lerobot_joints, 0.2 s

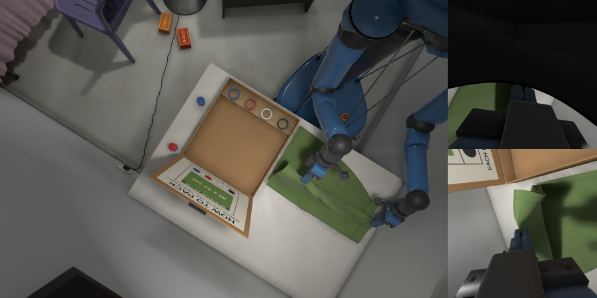R joints -14 8 130 -19 -103 110, 533 -178 210, 60 -18 -78, -75 21 -63, 5. L joints -1 13 103 9 -81 76, 626 173 104, 56 -16 -81, 78 -23 58, 7. Torso joints 642. Base. Camera 566 -492 1445, -5 -1 -100, -27 96 0
{"right_j1.pos": -13.6, "right_j2.pos": 8.2, "right_j3.pos": 130.1, "right_j4.pos": -18.7, "right_j5.pos": -102.5, "right_j6.pos": 109.5, "right_grip.pos": 5, "left_j1.pos": -0.9, "left_j2.pos": 13.3, "left_j3.pos": 102.6, "left_j4.pos": 8.9, "left_j5.pos": -81.4, "left_j6.pos": 76.1, "left_grip.pos": 8, "t1.pos": 641.6, "forward.pos": 0.0, "left.pos": 0.0, "turn_left.pos": 0.0}

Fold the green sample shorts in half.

{"right_j1.pos": -16.2, "right_j2.pos": 4.7, "right_j3.pos": 134.2, "right_j4.pos": -20.6, "right_j5.pos": -102.6, "right_j6.pos": 111.0, "right_grip.pos": 0, "left_j1.pos": -0.3, "left_j2.pos": 11.3, "left_j3.pos": 103.7, "left_j4.pos": 9.8, "left_j5.pos": -78.8, "left_j6.pos": 75.3, "left_grip.pos": 9, "t1.pos": 641.6, "forward.pos": 0.1, "left.pos": 0.0, "turn_left.pos": 0.0}
